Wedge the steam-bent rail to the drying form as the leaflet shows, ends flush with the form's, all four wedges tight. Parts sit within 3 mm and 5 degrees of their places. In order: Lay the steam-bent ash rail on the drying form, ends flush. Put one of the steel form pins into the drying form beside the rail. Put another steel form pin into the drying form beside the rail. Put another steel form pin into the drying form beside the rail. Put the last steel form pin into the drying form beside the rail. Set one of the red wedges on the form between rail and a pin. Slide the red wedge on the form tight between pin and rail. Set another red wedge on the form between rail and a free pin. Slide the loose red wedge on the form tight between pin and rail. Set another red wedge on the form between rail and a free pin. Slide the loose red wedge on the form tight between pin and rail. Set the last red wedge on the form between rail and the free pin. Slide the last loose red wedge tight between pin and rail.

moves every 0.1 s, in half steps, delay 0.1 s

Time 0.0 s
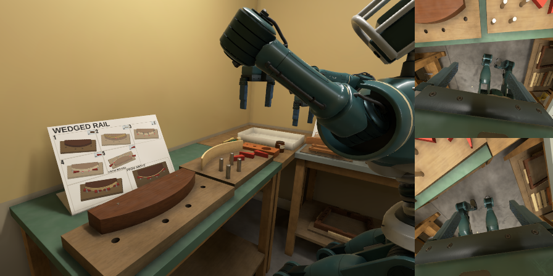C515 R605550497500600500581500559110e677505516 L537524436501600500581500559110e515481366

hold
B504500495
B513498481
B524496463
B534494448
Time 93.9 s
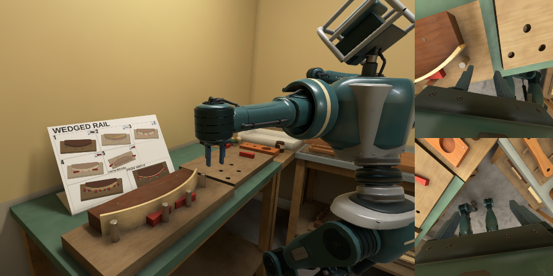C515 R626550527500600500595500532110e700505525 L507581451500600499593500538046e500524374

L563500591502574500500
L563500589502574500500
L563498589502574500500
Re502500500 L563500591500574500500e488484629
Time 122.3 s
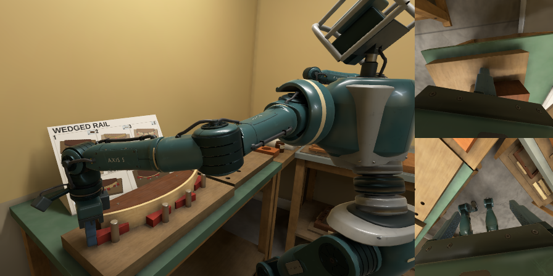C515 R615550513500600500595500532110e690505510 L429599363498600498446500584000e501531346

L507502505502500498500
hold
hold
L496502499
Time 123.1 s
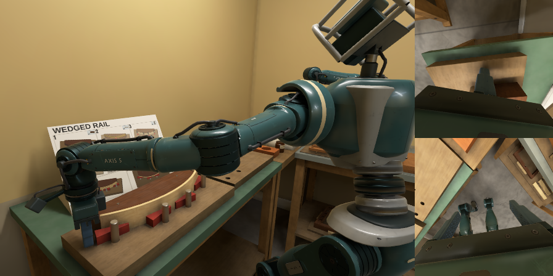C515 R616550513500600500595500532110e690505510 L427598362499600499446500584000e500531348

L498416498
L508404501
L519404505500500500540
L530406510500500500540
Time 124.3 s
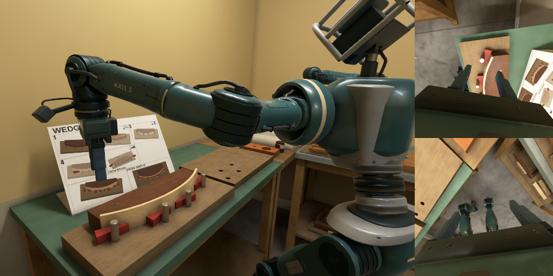C515 R616550513500600500595500532110e690505510 L436553365499600499446500584060e506515342

L500500500500500500540
L500500500
hold
hold
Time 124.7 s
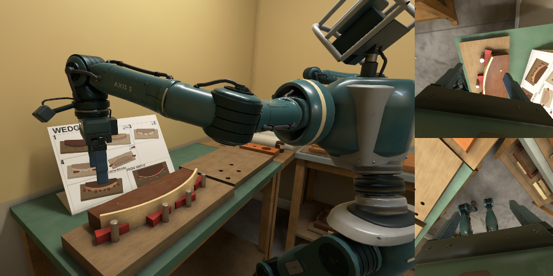C515 R616550513500600500595500532110e690505510 L436553365499600499446500584096e506515342

hold
hold
hold
hold
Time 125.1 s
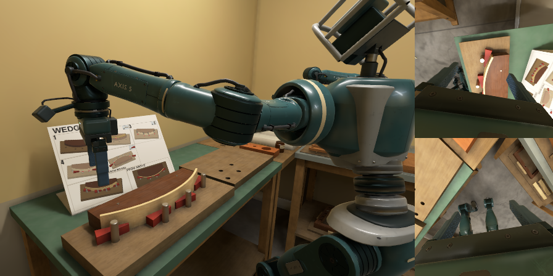C515 R616550513500600500595500532110e690505510 L436553365499600499446500584109e506515342

hold
hold
hold
hold
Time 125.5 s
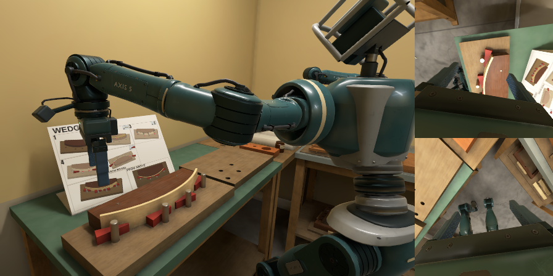C515 R616550513500600500595500532110e690505510 L436553365499600499446500584109e506515342

hold
hold
hold
hold
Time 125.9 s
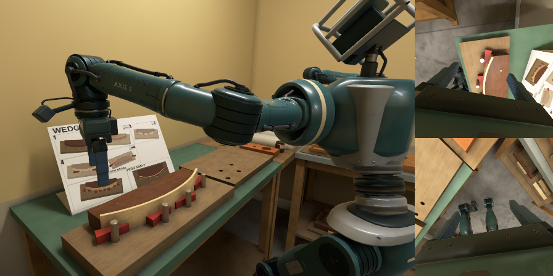C515 R616550513500600500595500532110e690505510 L436553365499600499446500584109e506515342

done
